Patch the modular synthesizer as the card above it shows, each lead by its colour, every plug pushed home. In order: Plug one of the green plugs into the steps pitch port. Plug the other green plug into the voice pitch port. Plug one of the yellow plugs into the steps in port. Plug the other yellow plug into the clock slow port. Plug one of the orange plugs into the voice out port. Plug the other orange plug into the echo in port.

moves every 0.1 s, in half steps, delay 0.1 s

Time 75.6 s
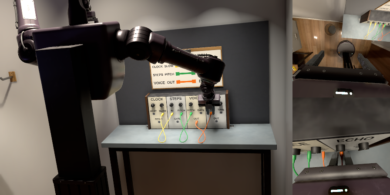C514 R572638662514584552596500474021e554558553 L419520660500600500596500473110e369457600

R498496496
R495484489
R492468480
R491456469
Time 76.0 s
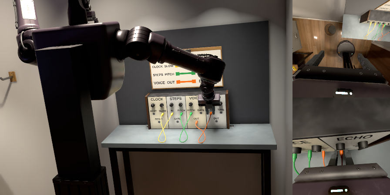C514 R571637661514584552596500474021e555557552 L419520660500600500596500473110e369457600

R488450459
R484442447
R479436433498500499540
R478436425498500499540
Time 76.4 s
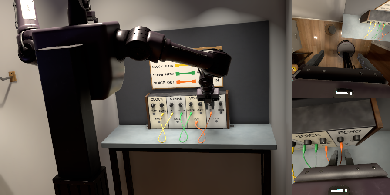C514 R569626652514584552596500473021e559550542 L419520660500600500596500473110e369457600

R478442425500500500540
R482458440500500500540
R487476463499500502540
R494490484499498502540
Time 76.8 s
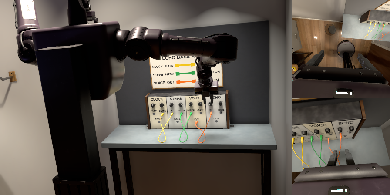C514 R565614637515584552596499473032e562535529 L419520660500600500596500473110e370457600

R498496496500498500540
R498498499500500500540
R497498498500500500540
R497498498500500500529
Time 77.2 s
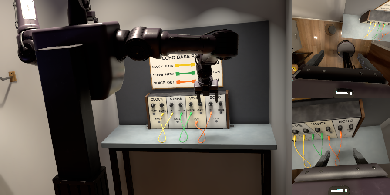C514 R565613635514585551597500474081e562532527 L419520660500600500596500473110e370457600

hold
hold
hold
hold
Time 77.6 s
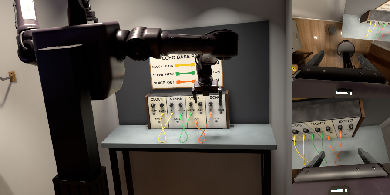C514 R564613635514585551597500474110e562532527 L419520660500600500596500473110e369457600

hold
hold
hold
hold
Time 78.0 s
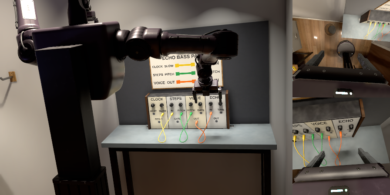C514 R564613635514585551597500474110e562533527 L419520660500600500596500473110e370457600

hold
hold
hold
hold
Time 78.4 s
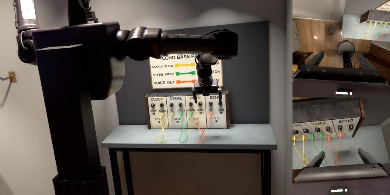C514 R564613635514585551597500474110e562533527 L419520660500600500596500473110e370457600

done
